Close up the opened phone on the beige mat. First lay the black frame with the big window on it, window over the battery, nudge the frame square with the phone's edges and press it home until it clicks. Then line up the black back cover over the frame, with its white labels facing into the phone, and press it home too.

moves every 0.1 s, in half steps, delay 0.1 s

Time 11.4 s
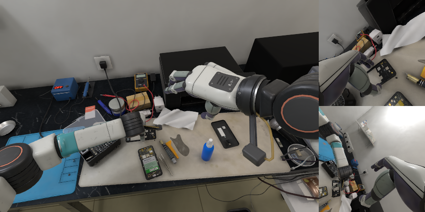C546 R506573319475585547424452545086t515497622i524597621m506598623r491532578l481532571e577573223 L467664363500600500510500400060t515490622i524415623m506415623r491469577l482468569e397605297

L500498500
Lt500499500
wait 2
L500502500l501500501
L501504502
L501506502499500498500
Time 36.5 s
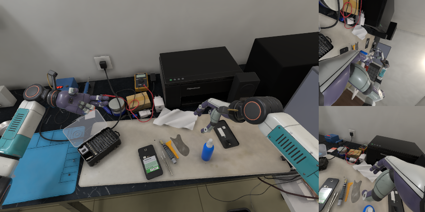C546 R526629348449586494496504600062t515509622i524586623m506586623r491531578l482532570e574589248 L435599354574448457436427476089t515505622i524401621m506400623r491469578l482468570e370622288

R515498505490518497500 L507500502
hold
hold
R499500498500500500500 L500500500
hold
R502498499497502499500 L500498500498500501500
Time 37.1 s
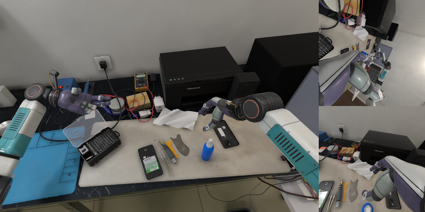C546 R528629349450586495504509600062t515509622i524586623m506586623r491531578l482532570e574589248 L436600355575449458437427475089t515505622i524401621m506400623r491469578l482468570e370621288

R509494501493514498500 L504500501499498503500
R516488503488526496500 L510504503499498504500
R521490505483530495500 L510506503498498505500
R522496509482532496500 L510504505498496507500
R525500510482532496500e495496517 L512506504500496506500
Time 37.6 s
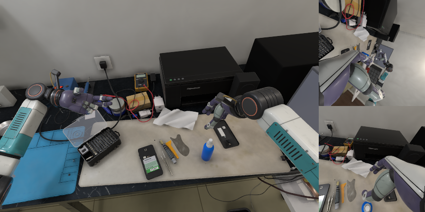C546 R532628350451587495523519595062t515509622i524586623m506586623r491531578l482532570e573590250 L438601356577451460439424476089t515505622i524401621m506400623r491469578l482468570e370621288

R524498508483532495500 L511504502499498504500
R524496508483532494500 L511504502498498505500
R524500506483532494500 L510504505498496507500
R524500508485532493500 L510504505500496506500
R524498508486532492500 L511504502499498504500
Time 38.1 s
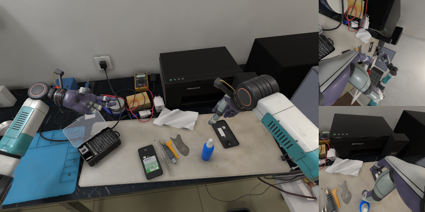C546 R539628352454588495552531579062t515509622i524586623m506586623r491531578l482532570e571589256 L441602357581455463445421474089t515505622i524401621m506400623r491469578l482468570e371621289

R522498507486532492500 L511504502498498505500
R522500507488532491500 L510504503498498505500
R524500506488532490500 L508504504499498504500
R522500509488532490500 L510504503499498504500
R522498509488534490500 L510504503499498504500
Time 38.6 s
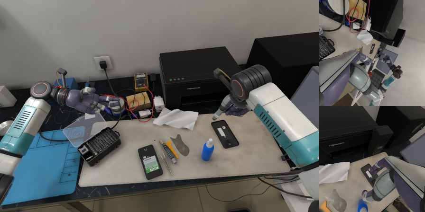C546 R546628355460591498576535556062t515509622i524586623m506586623r491531578l482532570e568590264 L444604358584459465449418474089t515505622i524401621m506400623r491469578l482468570e371620289

R522498507488532490500 L507502502499498504500
R524500506486532492500 L507502502499498504500
R524500508486534492500 L507502502499498503500
R522500509488534490500 L507502502499498503500
R520500508488530490500 L507502502499498504500
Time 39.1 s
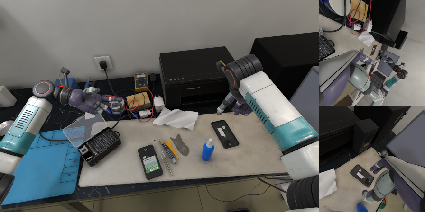C546 R552628357467594498591533524062t515509622i524586623m506586623r491531578l482532570e562590273 L446605359586461467452416474089t515505622i524401621m506400623r491469578l482468570e372620290

R519510506490526489500 L505502502499498504500
R517524506493520486500 L505502502
R512544504498508482500 L504502501499498503500
R505560502501498478500e499514498 L504500501
R502576499503488478500 L504500501
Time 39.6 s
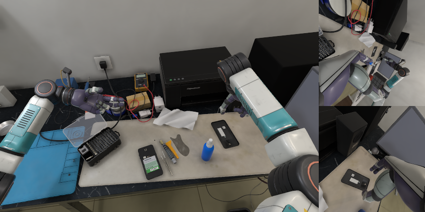C546 R557636359479598497598521507062t515509622i524586623m506586623r491531578l482532570e558593277 L447606360588464468455414474089t515505622i524401621m506400623r491469578l482468570e372619290

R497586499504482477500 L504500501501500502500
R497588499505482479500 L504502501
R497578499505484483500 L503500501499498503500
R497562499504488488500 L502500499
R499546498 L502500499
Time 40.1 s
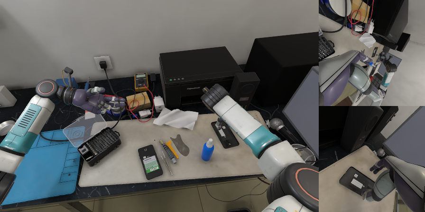C546 R557658359498600499598502521062t515509622i524586623m506586623r491531578l482532570e559600275 L448606360589465469457414474089t515505622i524401621m506400623r491469578l482468570e372619290

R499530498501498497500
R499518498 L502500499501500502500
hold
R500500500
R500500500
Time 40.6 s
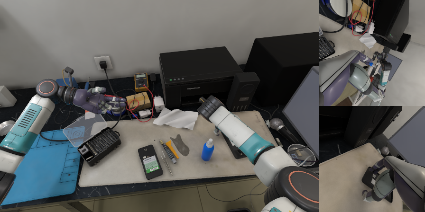C546 R557664359500600499597500523062t515509622i524586623m506586623r491531578l482532570e558602275 L449607360589466469458413474089t515505622i524401621m506400623r491469578l482468570e373619290

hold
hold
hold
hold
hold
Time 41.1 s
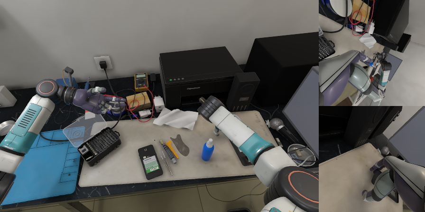C546 R557664359500600499597500523062t515509622i524586623m506586623r491531578l482532570e558602275 L449607360589466469458413474089t515505622i524401621m506400623r491469578l482468570e373619290

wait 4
R502494495
R507488489
R514484480
R521484471500502500500
R530488459500504500500
R535494451500504500500
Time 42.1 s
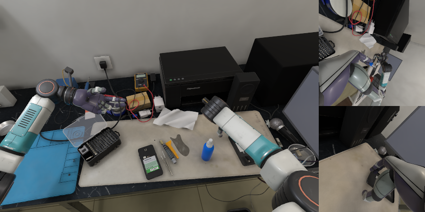C546 R561661354500600500598500522062t515509622i524586623m506586623r491531578l482532570e563600269 L449607360589466469458413474089t515505622i524401621m506400623r491469578l482468570e373619290

R536500448500504500500
R533506452
R528510460501502502500
R521510471
R515508482500502500500
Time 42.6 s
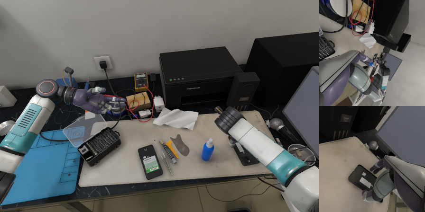C546 R570662342500600500598500519062t515509622i524586623m506586623r491531578l482532570e569597259 L449607360589466469458413474089t515505622i524401621m506400623r491469578l482468570e373619290

R509506488
R502504495
R501502497
hold
hold
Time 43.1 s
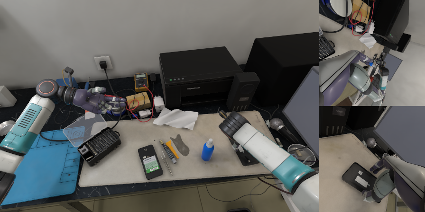C546 R572664340500600500598500518062t515509622i524586623m506586623r491531578l482532570e570597257 L449607360589466469458413474089t515505622i524401621m506400623r491469578l482468570e373619290

hold
R499500498
R497502499
R497504499
R497506499
R498506501
R500506500
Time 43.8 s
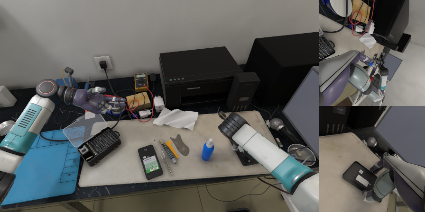C546 R571665340500600500598500518062t515509622i524586623m506586623r491531578l482532570e570597258 L449607360589466469458413474089t515505622i524401621m506400623r491469578l482468570e373619290

R500506500
R499506498
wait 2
R500502500
R500500500t501503500i500498500
R499498498t501509499i500495500m500496500r500500497l500500499
Rr501499496l501499497
